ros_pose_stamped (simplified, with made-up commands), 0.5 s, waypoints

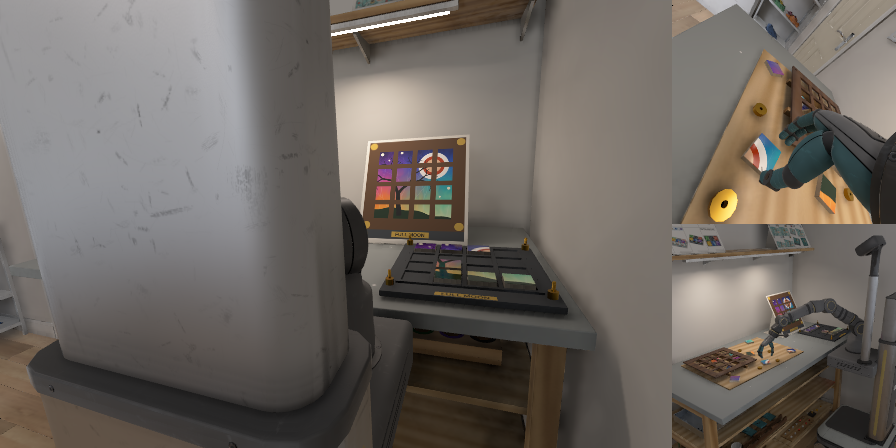R 383 533 57, -1 -1 -100, 43 90 -1, 49, tips 13 8 104, 18 70 105, 4 70 106. Base. Camera -322 -172 273, 91 36 -22, 35 -93 -6
pose: {position: {x: 0.3830, y: 0.5331, z: 0.0573}, orientation: {x: -0.219, y: -0.976, z: 0.005, w: 0.006}}
gripper: {position: 0.0494}
thumb: {thumb_x: 0.0128, thumb_y: 0.0081, thumb_z: 0.1042}
index: {index_x: 0.0177, index_y: 0.0701, index_z: 0.1053}
middle: {middle_x: 0.0038, middle_y: 0.0701, middle_z: 0.1056}
base: {forward: 0.0000, left: 0.0000, turn_left: 0.000}

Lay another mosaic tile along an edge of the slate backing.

pose: {position: {x: 0.3832, y: 0.5402, z: 0.0526}, orientation: {x: -0.225, y: -0.974, z: 0.001, w: 0.000}}
gripper: {position: 0.0493}
thumb: {thumb_x: 0.0125, thumb_y: 0.0080, thumb_z: 0.1042}
index: {index_x: 0.0176, index_y: 0.0699, index_z: 0.1053}
middle: {middle_x: 0.0039, middle_y: 0.0700, middle_z: 0.1055}
base: {forward: 0.0000, left: -0.0002, turn_left: 0.000}
